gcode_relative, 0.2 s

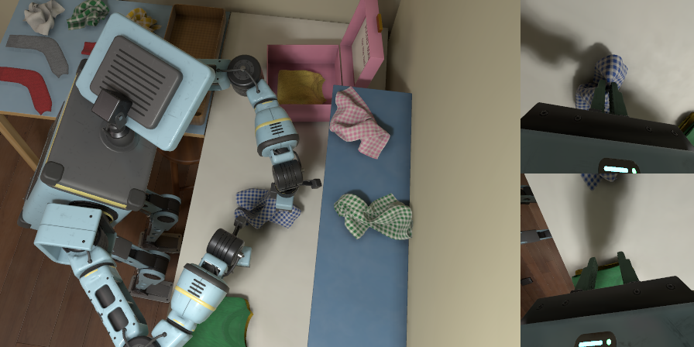R 431 -208 944, 0 14 -99, 100 0 0, 37. L 554 11 865, 1 1 -100, -1 -100 -1, 9. Base. Camera 578 -639 2399, -7 43 -90, 99 13 -1

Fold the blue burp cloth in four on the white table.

T2 G91 G1 X16.4 Y-0.3 Z-16.4 A0.0 B0.0 C0.0 S5.8
